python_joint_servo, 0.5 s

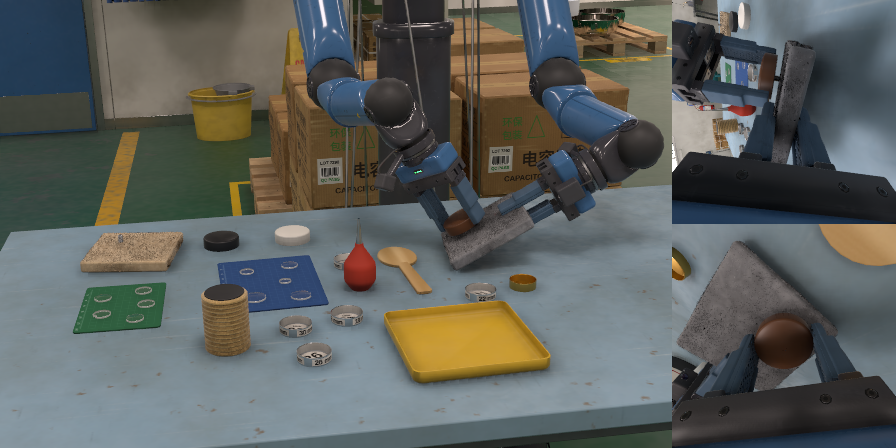R joints -19 26 77 29 -93 -122, 553 64 859, -3 50 -86, -58 -72 -39, 59. L joints 14 23 68 60 -100 -5, 570 144 867, 5 -86 -50, -3 50 -87, 23. Torso joints 667. Base. Camera 2040 -29 1372, -94 -7 -33, -6 100 -3
right.servo_j([-0.335, 0.448, 1.338, 0.508, -1.624, -2.130])
right.gripper.move(0.059)
left.servo_j([0.249, 0.402, 1.182, 1.042, -1.742, -0.085])
left.gripper.move(0.023)
torso.move(0.667)
base.move(0.000, 0.000, 0.000)

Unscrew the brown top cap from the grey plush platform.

right.servo_j([-0.335, 0.446, 1.340, 0.507, -1.620, -2.935])
right.gripper.move(0.049)
left.servo_j([0.249, 0.403, 1.182, 1.042, -1.744, -0.085])
left.gripper.move(0.000)
